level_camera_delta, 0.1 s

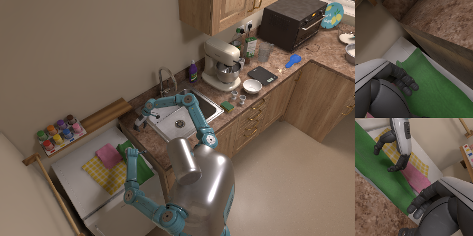R -347 1412 1151, -8 99 11, -83 0 -56, 28, tips 15 25 124, 21 68 126, 4 68 125. L -409 1504 962, 0 100 0, 57 0 -82, 52, tips 15 -14 124, 21 -80 126, 4 -81 126. Base. Camera 2399, -5 75 66, 100 6 0

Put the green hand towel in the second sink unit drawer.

R500500500500500500501t500500500i500501499m500500500 L500504500500500500501t500500500i500500500m500500500 B500500500
